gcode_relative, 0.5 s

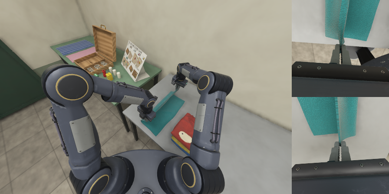R 646 -272 111, 11 -8 -99, 67 74 2, 5. L 355 -3 111, 1 1 -100, -68 -74 -2, 3. Base. Head 0 50. Camera 50 -1 710, 64 0 -77, 0 -100 0

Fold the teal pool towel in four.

T1 G91 G1 X0.1 Y0.2 Z0.0 A0.0 B0.0 C0.0 S6.2
T2 G91 G1 X0.1 Y0.2 Z0.0 A0.0 B0.0 C0.0 S1.1
M100 (base) -5.1 -5.3 0.0
